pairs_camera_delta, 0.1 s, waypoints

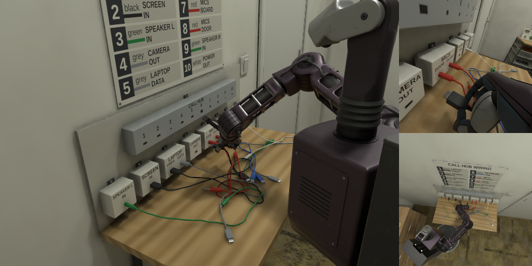R 76 59 1064, -34 74 59, 55 -35 76, 9, tips 15 24 91, 15 53 92, 6 39 52, -9 36 47, -18 36 42. Base. Camera 1422, -5 -92 -40

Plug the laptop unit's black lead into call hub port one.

position x=-1 y=+0 z=-2 rotation rx=+0.0 ry=-0.2 rz=-0.7 grip=-9 thumb thumb_x=+1 thumb_y=+13 thumb_z=-6 index index_x=+3 index_y=-13 index_z=-7 middle middle_x=+0 middle_y=+0 middle_z=-1 ring ring_x=+1 ring_y=+0 ring_z=+0 little little_x=+1 little_y=-1 little_z=+1 | base forward=-23 left=+60 turn_left=-4.6
